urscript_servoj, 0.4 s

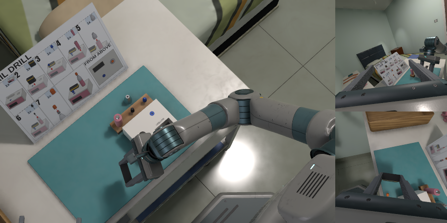R joints 42 3 -60 113 -143 96 15, 492 168 133, 22 44 -87, 89 -45 0, 60. L joints 3 33 47 122 104 -81 134, 489 414 388, 70 -71 -7, -70 -68 -21, 128. Torso joints 721. Camera 178 327 1721, 22 -23 -95, -72 -70 1
servoj([0.7245, 0.0465, -1.0400, 1.9682, -2.5034, 1.6809, 0.2645]) # right
rq_move(136) # right
servoj([0.0529, 0.5756, 0.8143, 2.1328, 1.8236, -1.4079, 2.3460]) # left
rq_move(0) # left
set_torso([0.721])

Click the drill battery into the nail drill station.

servoj([0.8459, 0.1450, -1.1319, 2.1192, -2.5282, 1.7779, 0.7308]) # right
rq_move(156) # right
